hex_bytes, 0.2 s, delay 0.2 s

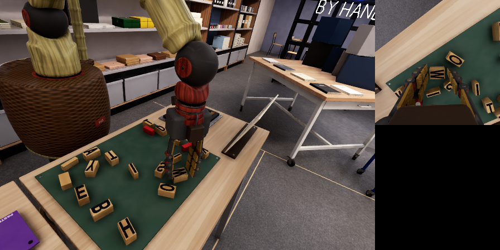R 26 367 360, -1 100 0, -91 0 -42, 51. Base. Camera 411, 6 53 84, 99 -12 0

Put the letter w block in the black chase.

803805800800800800B71800800800
